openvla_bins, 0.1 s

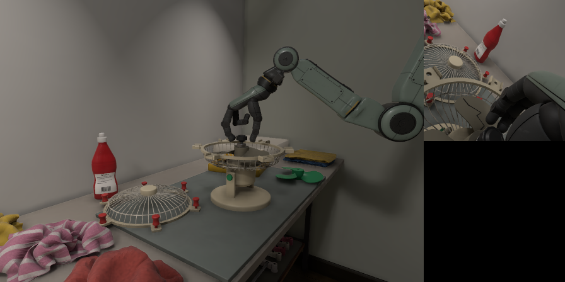R 96 -15 812, 0 99 17, -95 -5 32, 47, tips 19 23 149, 31 89 150, 8 89 150, -13 48 80. Base. Camera 347, 0 -98 -17

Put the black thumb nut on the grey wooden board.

128 127 128 128 128 128 85 128 131 128 128 126 128 128 126 128 128 128 128 128 128 128
